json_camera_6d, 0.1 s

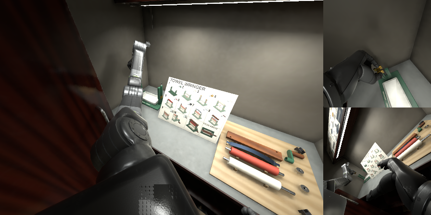R 196 313 261, -68 -53 51, 73 -47 49, 96, tips 15 -12 123, 21 106 124, 4 106 125, -13 107 122, -28 104 102. L -182 -279 830, 15 57 81, 85 35 -40, 7, tips 16 -31 124, 16 -62 125, 7 -45 63, -10 -43 56, -22 -42 51. Base. Head 63 41. Camera 588, 0 -75 -66
{"right": {"position": [0.196, 0.313, 0.261], "rotation": [0.018, -0.705, -0.709, 0.732, -0.474, 0.490], "gripper": 0.096, "thumb": [0.015, -0.012, 0.123], "index": [0.021, 0.106, 0.124], "middle": [0.004, 0.106, 0.125], "ring": [-0.013, 0.107, 0.122], "little": [-0.028, 0.104, 0.102]}, "left": {"position": [-0.182, -0.279, 0.830], "rotation": [0.512, -0.741, 0.434, 0.846, 0.350, -0.402], "gripper": 0.007, "thumb": [0.016, -0.031, 0.124], "index": [0.016, -0.062, 0.125], "middle": [0.007, -0.045, 0.063], "ring": [-0.010, -0.043, 0.056], "little": [-0.022, -0.042, 0.051]}, "base": [0.000, 0.000, 0.000], "head": [1.100, 0.720]}

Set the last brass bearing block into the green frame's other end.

{"right": {"position": [0.196, 0.313, 0.261], "rotation": [0.020, -0.703, -0.711, 0.732, -0.474, 0.490], "gripper": 0.096, "thumb": [0.015, -0.012, 0.123], "index": [0.021, 0.106, 0.124], "middle": [0.004, 0.106, 0.125], "ring": [-0.013, 0.107, 0.122], "little": [-0.028, 0.104, 0.102]}, "left": {"position": [-0.188, -0.277, 0.843], "rotation": [0.509, -0.743, 0.436, 0.848, 0.347, -0.399], "gripper": 0.000, "thumb": [0.018, -0.051, 0.117], "index": [0.019, -0.043, 0.119], "middle": [0.007, -0.045, 0.062], "ring": [-0.010, -0.043, 0.056], "little": [-0.022, -0.042, 0.051]}, "base": [0.000, 0.000, 0.000], "head": [1.099, 0.720]}
